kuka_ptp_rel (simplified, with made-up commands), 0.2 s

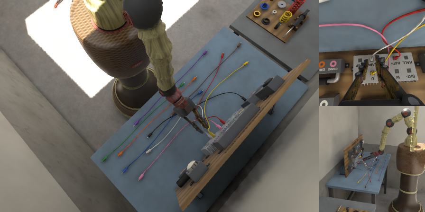R joints -7 23 91 57 -8 -52 3, 653 103 88, 85 20 -48, -22 97 2, 24. Torso joints 417. Base. Camera 679 -134 1046, -25 12 -96, 55 83 -4

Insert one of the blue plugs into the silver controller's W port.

PTP_REL {A1 4.56, A2 -4.97, A3 0.95, A4 5.24, A5 -12.05, A6 -1.72, A7 2.97}
